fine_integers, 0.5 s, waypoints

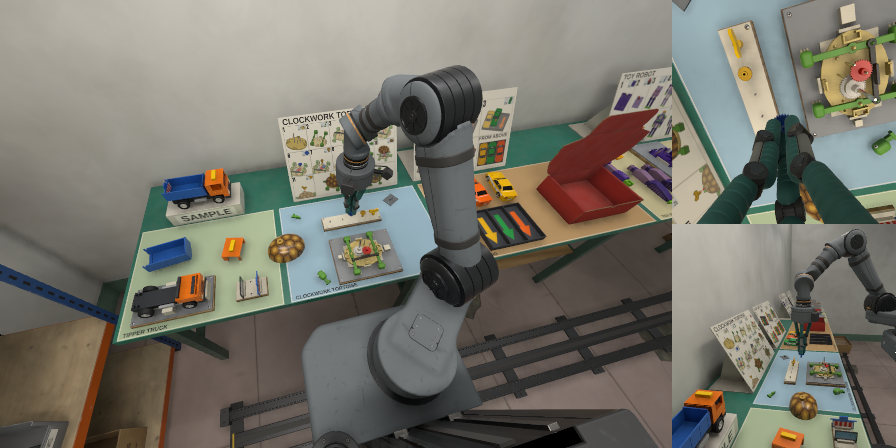R 503 -16 124, 1 0 -100, -88 -47 -1, 7. Base. Head -13 54. Camera 11 152 768, 57 -14 -81, -23 -97 0
50263,-1649,12360,-26832,16198,-192,664,0,0,0,-2350,9503

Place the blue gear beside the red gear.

41093,-5083,11116,-26903,16257,-3,31,4,5,1,-2343,9504
